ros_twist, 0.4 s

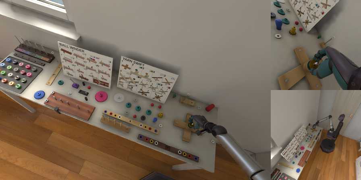R 579 61 83, 0 0 -100, 84 54 0, 28, tips 15 23 124, 24 67 126, 6 66 125, -10 41 59, -22 41 53. Base. Camera 120 439 1058, 50 9 -86, 33 -94 10

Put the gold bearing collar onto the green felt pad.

twist: {linear: {x: -0.002, y: 0.000, z: -0.011}, angular: {x: 0.00, y: 0.00, z: 0.00}}
gripper: {position: 0.014}
thumb: {thumb_x: 0.000, thumb_y: 0.000, thumb_z: 0.000}
index: {index_x: 0.000, index_y: 0.000, index_z: 0.000}
middle: {middle_x: 0.000, middle_y: 0.000, middle_z: 0.000}
ring: {ring_x: 0.000, ring_y: 0.000, ring_z: 0.000}
little: {little_x: 0.000, little_y: 0.000, little_z: 0.000}
cmd_vel: {linear: {x: 0.000, y: 0.000}, angular: {z: 0.000}}
